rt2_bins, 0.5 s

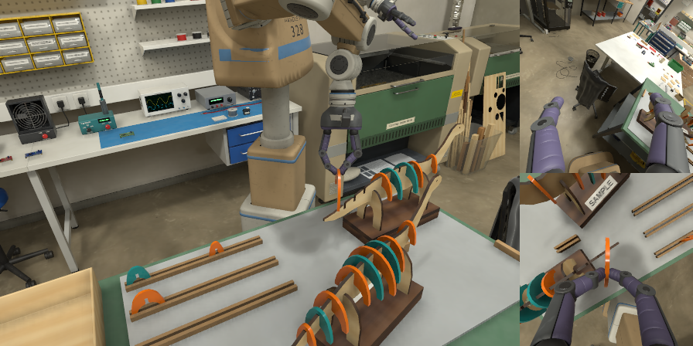R 285 -387 219, 4 -26 -97, -98 -22 2, 0, tips 0 -8 145, 0 8 146. L 425 293 438, 78 -35 -52, -12 -90 43, 126, tips 0 75 146, 0 -74 147. Base. Camera 381 -1117 619, -33 81 -49, 94 35 -6

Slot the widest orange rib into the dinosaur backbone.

0 173 176 151 108 125 199 255 128 128 128 128 128 128 128 129 128 128 128 128 0 128 128 128 128 128 128 128 128 128
